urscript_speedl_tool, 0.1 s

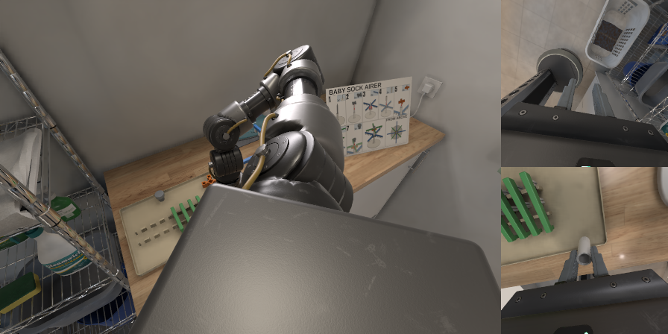R -63 626 427, -1 100 -1, 85 1 53, 24. L -361 601 -174, 0 100 0, -70 0 72, 32. Head -74 46. Camera 1625, 0 72 70, 100 0 0

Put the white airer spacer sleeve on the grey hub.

speedl(in_tool([0.073, 0.133, -0.158, 0.00, 0.00, 0.00]), a=5) # right
rq_move(255) # right
speedl(in_tool([0.000, 0.000, 0.000, 0.00, 0.00, 0.00]), a=5) # left
rq_move(181) # left
set_head([0.00, 0.00])
